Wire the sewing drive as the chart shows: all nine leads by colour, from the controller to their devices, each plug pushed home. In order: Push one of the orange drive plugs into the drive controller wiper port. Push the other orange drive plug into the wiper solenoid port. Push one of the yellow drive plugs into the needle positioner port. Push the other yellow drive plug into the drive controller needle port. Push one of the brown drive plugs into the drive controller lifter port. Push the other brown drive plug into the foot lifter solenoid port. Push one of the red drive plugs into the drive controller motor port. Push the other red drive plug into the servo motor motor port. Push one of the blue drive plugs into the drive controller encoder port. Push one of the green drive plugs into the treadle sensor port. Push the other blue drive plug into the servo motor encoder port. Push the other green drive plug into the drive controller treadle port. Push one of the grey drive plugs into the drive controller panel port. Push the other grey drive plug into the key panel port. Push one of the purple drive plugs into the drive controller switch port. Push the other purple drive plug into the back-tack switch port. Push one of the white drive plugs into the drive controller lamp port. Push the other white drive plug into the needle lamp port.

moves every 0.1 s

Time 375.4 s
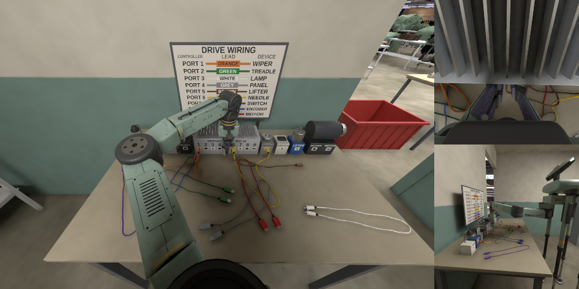C540 R511623387499600499600501501012e451570322 E500540

hold
hold
R500501500500500500500
hold
hold
hold
R500500500
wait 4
R500500500500500500510
R500501500500500500508
hold
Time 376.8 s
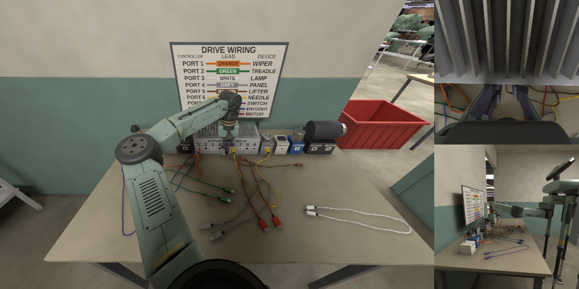C540 R511623387500600499600500501021e451570322 E500540

R500501501
hold
hold
R500499500
R500496500
R500491499
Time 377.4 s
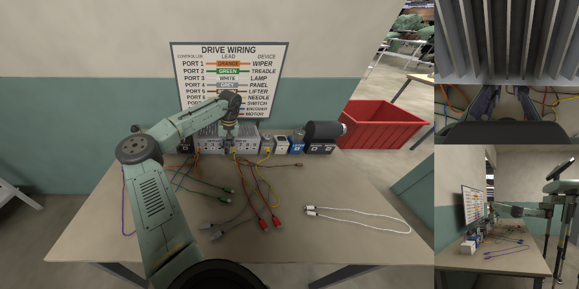C540 R511622388500600499600500501021e451570322 E500540

R500484498
R500480495
R500480490
R500485490
R499492495
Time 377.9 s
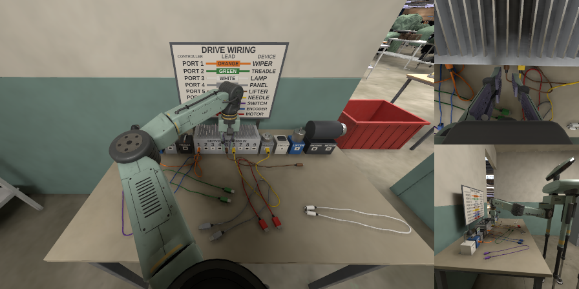C540 R511613384500600500600500501021e450567321 E500540

R500498499500500500500
hold
hold
R504500492500501500536e498497498
R509499483500503500500e497495497
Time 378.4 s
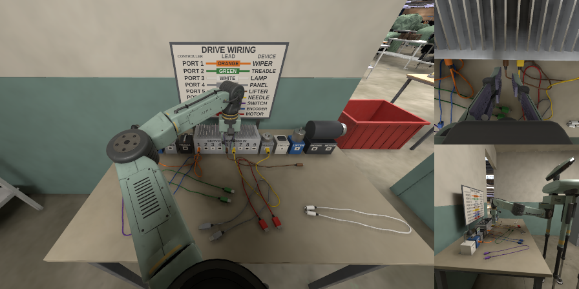C540 R513613382500600500600500500022e449566320 E500540

R515497472499505500500
R521497465498506500500
R530497462498511499500
R539497466499517499500e512498508
R546498481499524499500e527497517
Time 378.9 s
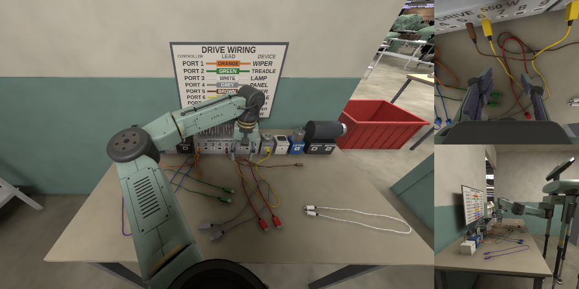C540 R528611364500600498598500478057e450565320 E500540

R550499497499529499500e538501523
R553501507499532499500e544503524
R552501510500532499500e545503521
R551500510500532499500e546503518
R551500510500532499500e547503515
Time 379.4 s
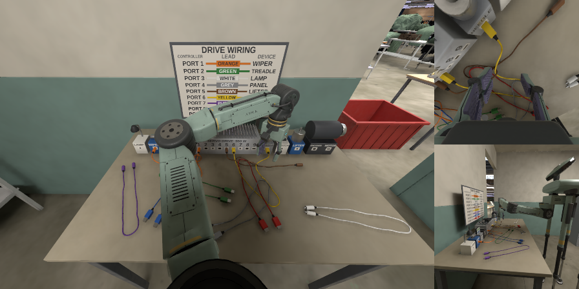C540 R556611368500600497569498428057e473566332 E500540

R551501510500531499500e549502512
R552501510501532499500e550502509
R551502510501531499500e551502506
R551505509501529499500e552502503
R545511506501521499500
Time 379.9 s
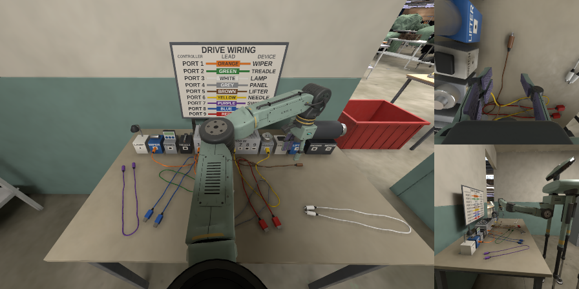C540 R583613373499600497520497402057e500567336 E500540

R539515503501514499500
R527514501501507499500
R517512499
R509508500
R505505500
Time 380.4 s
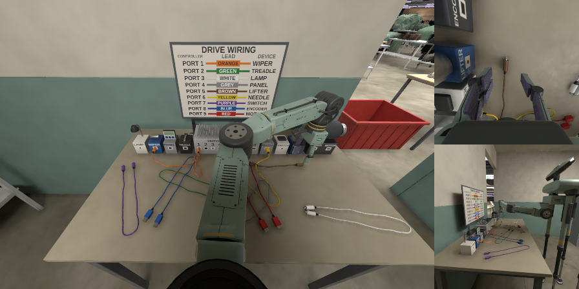C540 R594619373500600498511498401057e514570336 E500540

hold
R500501500500500500500
hold
R500500500
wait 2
R499504500500503499471
R498510501501505498500
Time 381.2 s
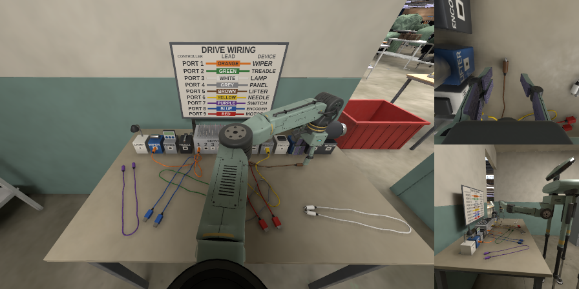C540 R594620373500600498508498400053e513571336 E500540

R497517501501506497500
R498521500500505497500e489508502
R499520500500503498500e492506501
R500515500e497508501
R500510500500501500500
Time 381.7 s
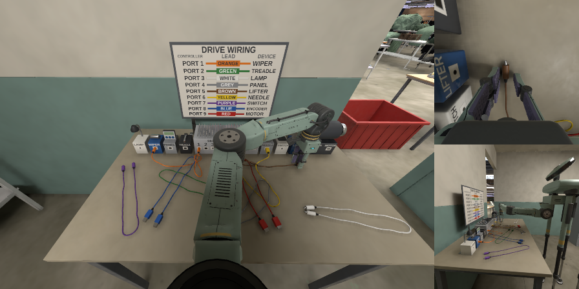C540 R594630373504600498502498400028e509576337 E500540

R500505500
hold
hold
hold
R500500500500500500472
hold
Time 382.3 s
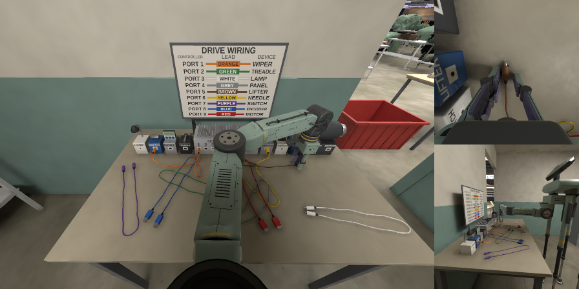C540 R594631373504600498502498400026e509577337 E500540

hold
hold
hold
hold
hold
